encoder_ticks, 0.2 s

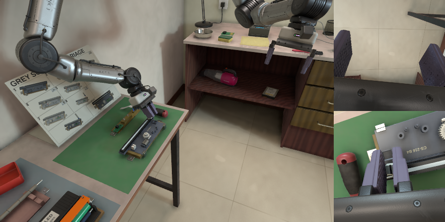R joints 14 37 -98 102 -27 -56 -93, 193 -117 70, 49 23 -84, 41 -91 -1, 13. L joints 27 25 -25 95 50 -97 145, 524 195 323, 6 -33 -94, -91 -40 8, 94. Torso joints 658. Base. Camera 847 -447 621, -68 42 -60, 55 83 -4
2205,2470,935,3207,1742,1416,989,13,2358,2329,1762,3134,2616,945,3697,94,658,0,0,2048

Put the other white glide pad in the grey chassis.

2224,2453,919,3168,1720,1466,966,0,2358,2328,1762,3134,2616,945,3697,94,658,0,0,2048
